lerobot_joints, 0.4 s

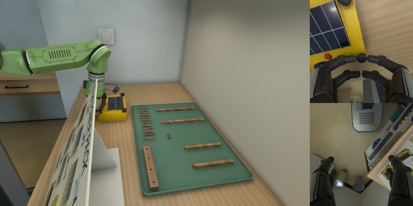R joints -20 -43 87 74 105 165 35, 378 -91 1058, 0 0 -100, 0 100 0, 126, tips 18 -74 147, 18 74 147, -18 74 147, -18 -74 147. L joints 69 -26 37 83 130 129 -166, 161 455 846, -11 -11 -99, 65 -76 1, 21, tips 19 19 131, 18 -19 131, -18 -9 126, -18 9 126. Torso joints 829. Base. Camera 743 175 1237, -58 65 -49, 73 68 5
{"right_j1.pos": -19.6, "right_j2.pos": -42.9, "right_j3.pos": 87.4, "right_j4.pos": 73.7, "right_j5.pos": 105.0, "right_j6.pos": 164.7, "right_j7.pos": 34.6, "right_grip.pos": 100, "right_thumb_x.pos": 18.4, "right_thumb_y.pos": -73.9, "right_thumb_z.pos": 146.7, "right_index_x.pos": 18.4, "right_index_y.pos": 73.7, "right_index_z.pos": 146.7, "right_middle_x.pos": -18.4, "right_middle_y.pos": 73.7, "right_middle_z.pos": 146.7, "right_ring_x.pos": -18.4, "right_ring_y.pos": -73.7, "right_ring_z.pos": 146.7, "left_j1.pos": 69.1, "left_j2.pos": -25.8, "left_j3.pos": 37.5, "left_j4.pos": 82.9, "left_j5.pos": 129.9, "left_j6.pos": 128.7, "left_j7.pos": -165.6, "left_grip.pos": 17, "left_thumb_x.pos": 19.1, "left_thumb_y.pos": 18.7, "left_thumb_z.pos": 131.0, "left_index_x.pos": 18.4, "left_index_y.pos": -18.5, "left_index_z.pos": 131.0, "left_middle_x.pos": -18.4, "left_middle_y.pos": -9.3, "left_middle_z.pos": 126.4, "left_ring_x.pos": -18.4, "left_ring_y.pos": 9.3, "left_ring_z.pos": 126.5, "t1.pos": 828.5, "forward.pos": 0.0, "left.pos": 0.0, "turn_left.pos": 0.0}

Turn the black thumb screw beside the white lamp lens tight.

{"right_j1.pos": -19.6, "right_j2.pos": -42.9, "right_j3.pos": 87.4, "right_j4.pos": 73.7, "right_j5.pos": 105.0, "right_j6.pos": 164.7, "right_j7.pos": 34.6, "right_grip.pos": 100, "right_thumb_x.pos": 18.4, "right_thumb_y.pos": -73.8, "right_thumb_z.pos": 146.7, "right_index_x.pos": 18.4, "right_index_y.pos": 73.6, "right_index_z.pos": 146.7, "right_middle_x.pos": -18.4, "right_middle_y.pos": 73.6, "right_middle_z.pos": 146.7, "right_ring_x.pos": -18.4, "right_ring_y.pos": -73.6, "right_ring_z.pos": 146.7, "left_j1.pos": 69.1, "left_j2.pos": -25.7, "left_j3.pos": 37.4, "left_j4.pos": 82.9, "left_j5.pos": 129.9, "left_j6.pos": 128.8, "left_j7.pos": -165.6, "left_grip.pos": 22, "left_thumb_x.pos": 18.1, "left_thumb_y.pos": 22.1, "left_thumb_z.pos": 131.0, "left_index_x.pos": 18.4, "left_index_y.pos": -22.3, "left_index_z.pos": 130.9, "left_middle_x.pos": -18.4, "left_middle_y.pos": -20.7, "left_middle_z.pos": 130.0, "left_ring_x.pos": -18.4, "left_ring_y.pos": 20.7, "left_ring_z.pos": 130.0, "t1.pos": 828.5, "forward.pos": 0.0, "left.pos": 0.1, "turn_left.pos": 0.0}
